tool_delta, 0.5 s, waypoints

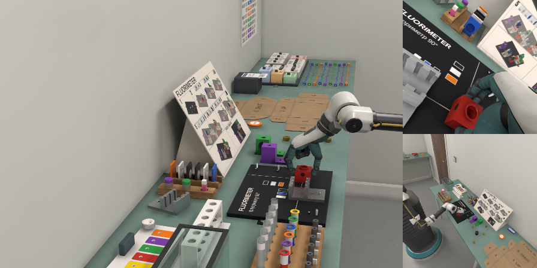R 279 644 1459, 0 100 0, -96 0 29, 40, tips 16 19 124, 24 74 125, 7 73 125, -10 43 56, -22 42 51. Base. Camera 670, -1 34 94, 100 3 0

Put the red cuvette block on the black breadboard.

R500503458500500501524t500488500i500513500m500513500r500498506l501498504
